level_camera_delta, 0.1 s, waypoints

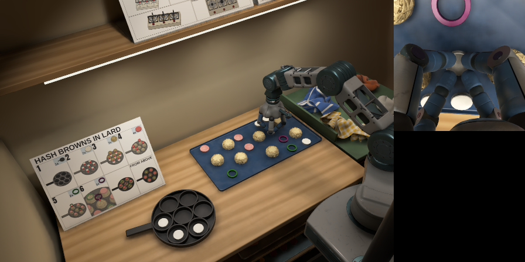R 250 994 1112, 0 100 0, -98 0 19, 18, tips 0 -19 157, 17 0 158, 0 17 157, -19 0 158. Base. Camera 1024, -6 66 75, 100 9 0

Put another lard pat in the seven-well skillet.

R500494500500501500485t500506497i491500496m500492496r510500496
